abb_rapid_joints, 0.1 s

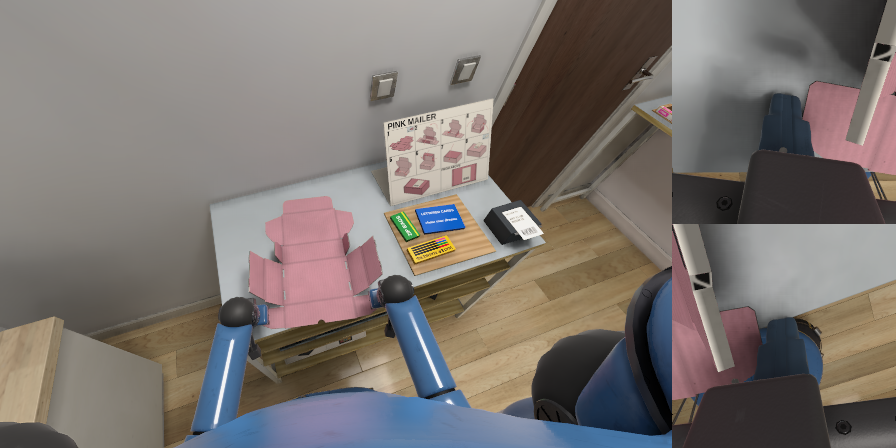R joints -7 -14 103 -4 -74 7, 398 -192 14, 26 -3 -97, 1 -100 4, 0. L joints -9 -15 103 -4 -74 10, 396 181 15, 26 3 -97, 0 -100 -3, 0. Torso joints 823. Base. Head -8 56. Camera 101 -10 887, 56 -8 -83, -14 -99 0
T_ROB_R: MoveAbsJ [-6.8,-14.3,102.8,-3.8,-74.0,6.8], vmax, fine, tool0;
T_ROB_R: g_MoveTo 0.0;
T_ROB_L: MoveAbsJ [-9.1,-14.6,103.1,-4.2,-74.0,9.8], vmax, fine, tool0;
T_ROB_L: g_MoveTo 0.0;
Set_torso [822.6];
Set_base [0.0,0.0,0.0];
Set_head [-8.1,55.6];

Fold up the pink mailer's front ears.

T_ROB_R: MoveAbsJ [-7.2,-14.2,102.6,-3.8,-74.0,7.2], vmax, fine, tool0;
T_ROB_L: MoveAbsJ [-9.3,-14.5,102.8,-4.2,-73.8,10.0], vmax, fine, tool0;
T_ROB_L: g_MoveTo 0.3;
Set_base [0.0,0.1,0.0];
